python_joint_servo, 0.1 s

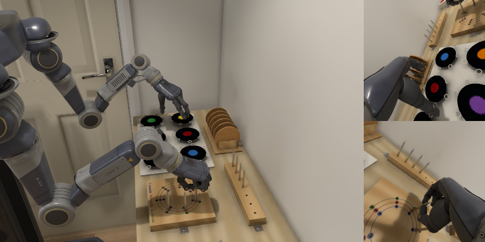R joints -8 17 5 103 -3 -77 2, 534 -175 77, 10 0 -100, 100 0 10, 0, tips 18 35 106, 19 52 108, 7 44 67, -9 41 60, -21 40 54. L joints 32 27 -20 102 41 -90 -44, 514 209 130, 19 -1 -98, -69 71 -14, 96, tips 15 12 123, 23 -106 124, 6 -106 125, -10 -40 66, -21 -39 60. Torso joints 581. Base. Camera 402 -830 704, 12 86 -50, 99 -15 -3
right.servo_j([-0.132, 0.293, 0.082, 1.790, -0.058, -1.335, 0.039])
right.gripper.move(0.000)
right.move_thumb(0.018, 0.035, 0.106)
right.move_index(0.019, 0.052, 0.108)
right.move_middle(0.007, 0.044, 0.067)
right.move_ring(-0.009, 0.041, 0.060)
right.move_little(-0.021, 0.040, 0.054)
left.servo_j([0.555, 0.467, -0.353, 1.780, 0.719, -1.574, -0.769])
left.gripper.move(0.096)
left.move_thumb(0.015, 0.012, 0.123)
left.move_index(0.023, -0.106, 0.124)
left.move_middle(0.006, -0.106, 0.125)
left.move_ring(-0.010, -0.040, 0.066)
left.move_little(-0.021, -0.039, 0.060)
torso.move(0.581)
base.move(0.000, 0.000, 0.000)

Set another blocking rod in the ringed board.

right.servo_j([-0.133, 0.282, 0.081, 1.782, -0.060, -1.316, 0.041])
right.move_thumb(0.019, 0.038, 0.105)
right.move_index(0.020, 0.050, 0.107)
right.move_middle(0.007, 0.044, 0.068)
right.move_ring(-0.010, 0.041, 0.061)
left.move_ring(-0.010, -0.039, 0.067)
